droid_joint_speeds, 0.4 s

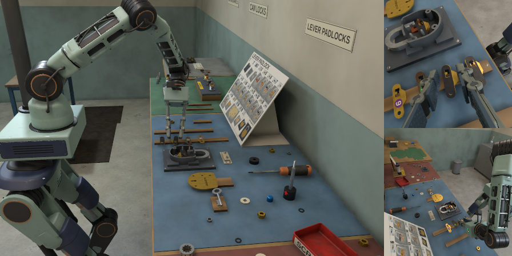R joints -8 52 33 98 -54 86 -14, 438 82 38, -11 -70 -71, -99 14 1, 32. Torso joints 363. Base. Camera 362 -1042 590, 11 90 -43, 99 -12 1

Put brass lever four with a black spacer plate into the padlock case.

[-0.01, 0.02, -0.02, 0.02, -0.02, -0.03, 0.03, 0.77, 0.000, 0.000, 0.000, 0.000]
